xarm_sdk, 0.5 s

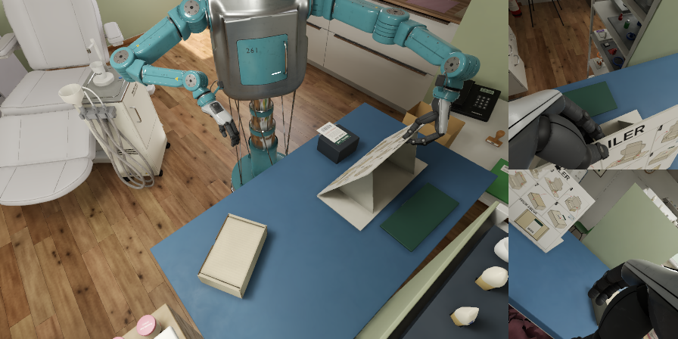R 438 -180 181, 20 11 -97, 86 46 22, 58, tips 15 10 124, 21 83 126, 5 83 125. L 632 355 257, -14 -70 -70, -73 -41 55, 0, tips 16 -39 124, 22 -52 124, 5 -52 124. Base. Camera 1182 -164 898, -63 5 -77, 15 99 -6
right.set_servo_cartesian([437.9, -179.8, 181.4, 167.1, -0.1, 118.1])
right.set_gripper_position(514)
right.move_thumb(15.2, 10.3, 124.0)
right.move_index(21.2, 83.5, 125.7)
right.move_middle(4.5, 83.3, 125.3)
left.set_servo_cartesian([632.5, 355.0, 256.7, 141.8, -27.2, -41.2])
left.set_gripper_position(0)
left.move_thumb(16.3, -39.5, 123.8)
left.move_index(22.3, -51.7, 124.4)
left.move_middle(4.7, -52.1, 124.3)
base.move(0.0, 0.0, 0.0)

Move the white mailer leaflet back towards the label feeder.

right.set_servo_cartesian([437.6, -179.8, 181.6, 167.1, -0.1, 118.1])
right.set_gripper_position(510)
right.move_thumb(15.3, 10.4, 124.0)
right.move_index(21.3, 83.4, 125.7)
right.move_middle(4.6, 82.9, 125.5)
left.set_servo_cartesian([632.1, 355.2, 257.5, 141.8, -27.2, -41.1])
left.set_gripper_position(51)
left.move_thumb(17.4, -33.7, 124.2)
left.move_index(25.4, -57.1, 124.7)
left.move_middle(9.4, -57.5, 124.7)
base.move(0.1, -0.2, 0.0)
